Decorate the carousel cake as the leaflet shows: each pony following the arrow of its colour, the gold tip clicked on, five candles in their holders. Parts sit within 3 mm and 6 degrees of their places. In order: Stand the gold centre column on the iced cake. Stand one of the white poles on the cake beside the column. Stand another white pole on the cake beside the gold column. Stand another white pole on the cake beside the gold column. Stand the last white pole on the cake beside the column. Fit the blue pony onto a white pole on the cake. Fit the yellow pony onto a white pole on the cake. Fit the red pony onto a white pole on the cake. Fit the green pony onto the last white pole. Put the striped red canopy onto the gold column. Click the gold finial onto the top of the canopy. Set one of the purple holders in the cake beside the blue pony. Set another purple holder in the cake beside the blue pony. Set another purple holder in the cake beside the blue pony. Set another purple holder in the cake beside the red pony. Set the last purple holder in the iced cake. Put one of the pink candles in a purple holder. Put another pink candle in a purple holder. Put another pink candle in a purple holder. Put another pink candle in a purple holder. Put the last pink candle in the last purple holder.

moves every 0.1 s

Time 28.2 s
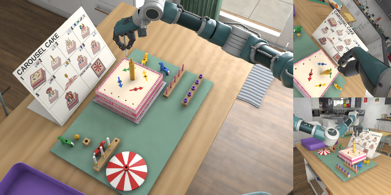C556 R482716463499600501402499518005t515536624i524554625m506558625r490543556l478542551e584695446

R505506521
R504520512t500507498i500499500m500495498
R503537505
R502547501
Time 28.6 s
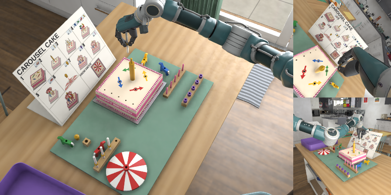C556 R483723470499600501402499518005t515536624i524554625m506558626r490543556l478542551e585696446

R502551499i499498499m500494497
R502545498
R502534498
R502524498
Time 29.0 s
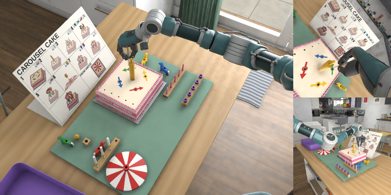C556 R483742470499600501402499518005t515536624i523554625m507558625r490543556l478542551e586703443

R502511499
hold
hold
R502499499
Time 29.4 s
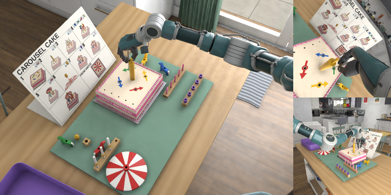C556 R483745470499600501402499518005t515536624i523554625m507558625r490543556l478542551e587704442

R502500500500499500500
R502501500500499499500
R502502500
R501503499
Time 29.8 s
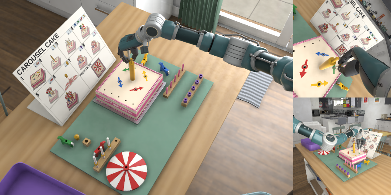C556 R483746471500600501401500517005t515536624i523554625m507558625r490543556l478542551e586704442

R501503499
R501502499
R502502499
R502502499
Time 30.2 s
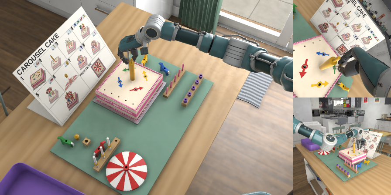C556 R483748471500600501401500517005t515536624i523554625m507558625r490543556l478542551e586705441

R502502499
R501502499
R501503499
R502504498
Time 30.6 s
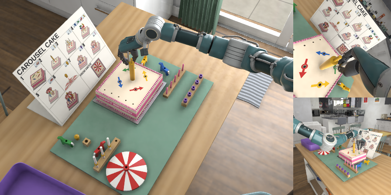C556 R483749471500600501401500517005t515536624i523554625m507558625r490543556l478542551e586705441

R502505498i500499500
R502505499
R501504499
R501504499
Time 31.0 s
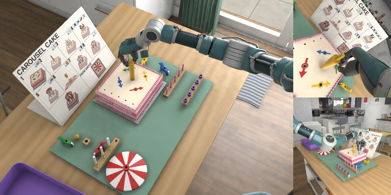C556 R483752470500600501401500517005t515536624i524554625m507558625r490543556l478542551e586706440

R501505499
R502505499
R502504499
R502503499
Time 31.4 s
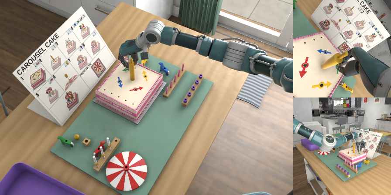C556 R483754471500600501401500517005t515536624i524554625m507558625r490543556l478542551e586707440

R501502499
R501502498
hold
R502501499
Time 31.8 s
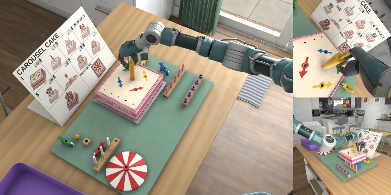C556 R483755470500600501401500517005t515536624i524554625m507558625r490543556l478542551e585707439

hold
hold
Rt500508497m499493497
Rt500504499m500497499
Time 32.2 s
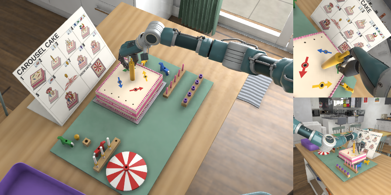C556 R483755470500600501401500517005t515536624i524554625m506558625r490543556l478542551e585707439

Rt500499500i500501500m501500500
Rm500501500
Rt500498500i500502500m500502500
Rt500498500i500503500m500502500
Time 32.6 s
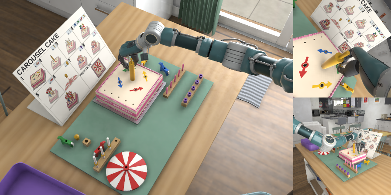C556 R483756470500600501401500517009t515534624i524556625m507560626r490543556l478542551e585707439

Rt500497500i500504500m500504500
Rt500493500i500510500m500507500r500499502l500499501
Rt500495500m500505500r500498506l501498505
Rr500499504l501499504
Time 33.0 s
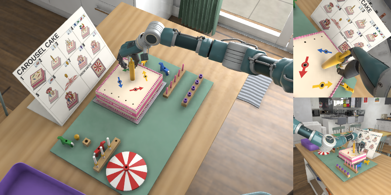C556 R483756470500600501401500517023t515528624i524565625m507566626r490541560l478540554e585707439

Rr500497504l501499503
R501490499m499500500r500498504l501498503
R501477499
R501461499
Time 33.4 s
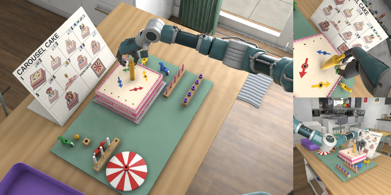C556 R483750471500600501401500517024t515528624i524566625m506566626r490539564l479538557e586706440

R502450499r500501502l500500501
R501445498l500501501
R501445497
R500453492l500501501
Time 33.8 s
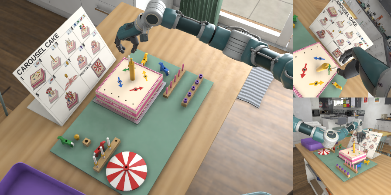C556 R483728470500600501401499517024t515528624i524566625m506566626r490540565l479539558e585699444

R499463485500501500500
R497478473501502500500l500500501
R494491461502502499500
R492503452502502499500
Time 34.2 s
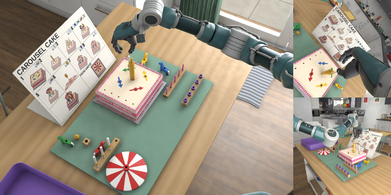C556 R481721458501600503402500519024t515528624i524566625m506566626r490540566l478539559e584697445

R491509447502503500500
R492512445502503500500
R492513445503503499500
R492513445503503499500
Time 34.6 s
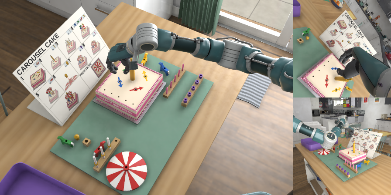C556 R477726436502600507403500524024t515528624i524566625m506566626r490540566l478539559e579704439

R492513445502503500500
R492513445502503500500
R492513445502503499500
R491512445503503499500
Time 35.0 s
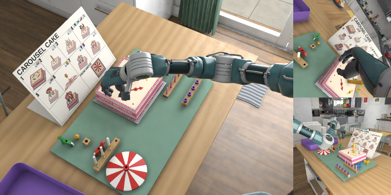C556 R474731414503600509404500528024t515528624i524566625m506566626r490540566l478539559e572710428

R491512445503503499500
R492513445502502499500
R492513445502502500500
R493515450502503500500e483506469
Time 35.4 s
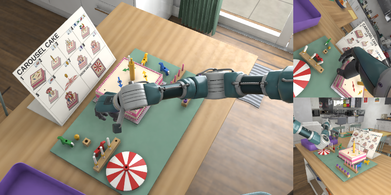C556 R470737391504599513405500532024t515528624i524566625m506566626r490540566l478539559e564715414

R494518458502503500500
R496519470
R499519482501500500500
R500514493
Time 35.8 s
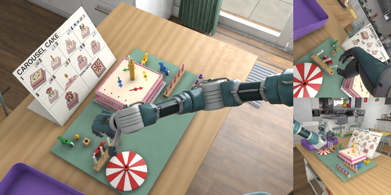C556 R468745380505599515406500534024t515528624i524566625m506566626r490540566l478539559e560717405

hold
R501501499500500500500
R502499499
hold
R501507499
